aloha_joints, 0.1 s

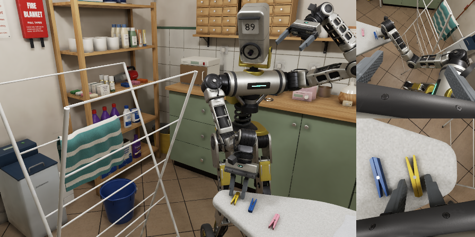R joints 34 -8 7 90 -23 -105 25, 540 -257 895, 27 -20 -94, -61 -80 0, 32. L joints 112 33 -33 109 -60 92 36, 251 48 1393, 20 -77 -61, -93 -35 14, 110. Torso joints 433. Camera 1296 -600 1488, -92 15 -35, 17 99 -1
[1.954, 0.577, -0.572, 1.909, -1.051, 1.612, 0.628, 1.00, 0.596, -0.146, 0.129, 1.565, -0.397, -1.825, 0.432, 0.29, 0.433]

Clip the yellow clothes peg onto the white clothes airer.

[1.954, 0.577, -0.572, 1.909, -1.051, 1.612, 0.628, 1.00, 0.755, -0.106, 0.222, 1.342, -0.335, -1.908, 0.403, 0.29, 0.432]
